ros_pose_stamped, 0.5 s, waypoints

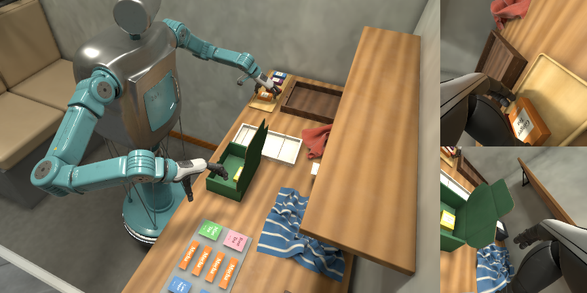R 506 -336 235, 39 12 -91, 54 77 33, 96, tips 15 -12 123, 21 106 124, 4 106 125. L 440 456 34, -2 36 -93, -100 -5 0, 81, tips 15 1 124, 21 -95 125, 4 -95 125. Base. Camera 775 -828 965, -29 64 -71, 91 42 0
right_pose: {position: {x: 0.5063, y: -0.3365, z: 0.2351}, orientation: {x: 0.315, y: 0.926, z: 0.121, w: 0.171}}
right_gripper: {position: 0.0960}
right_thumb: {thumb_x: 0.0150, thumb_y: -0.0120, thumb_z: 0.1231}
right_index: {index_x: 0.0212, index_y: 0.1056, index_z: 0.1242}
right_middle: {middle_x: 0.0040, middle_y: 0.1063, middle_z: 0.1253}
left_pose: {position: {x: 0.4396, y: 0.4559, z: 0.0335}, orientation: {x: -0.713, y: 0.677, z: 0.134, w: 0.126}}
left_gripper: {position: 0.0807}
left_thumb: {thumb_x: 0.0148, thumb_y: 0.0010, thumb_z: 0.1242}
left_index: {index_x: 0.0213, index_y: -0.0948, index_z: 0.1253}
left_middle: {middle_x: 0.0039, middle_y: -0.0947, middle_z: 0.1253}
base: {forward: 0.0000, left: 0.0000, turn_left: 0.000}

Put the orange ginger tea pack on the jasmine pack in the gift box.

right_pose: {position: {x: 0.5064, y: -0.3364, z: 0.2350}, orientation: {x: 0.315, y: 0.926, z: 0.121, w: 0.171}}
left_pose: {position: {x: 0.4448, y: 0.4566, z: 0.0218}, orientation: {x: -0.713, y: 0.677, z: 0.134, w: 0.126}}
left_gripper: {position: 0.0809}
left_thumb: {thumb_x: 0.0148, thumb_y: 0.0009, thumb_z: 0.1242}
left_index: {index_x: 0.0213, index_y: -0.0950, index_z: 0.1253}
left_middle: {middle_x: 0.0040, middle_y: -0.0946, middle_z: 0.1252}
base: {forward: 0.0000, left: -0.0001, turn_left: 0.000}
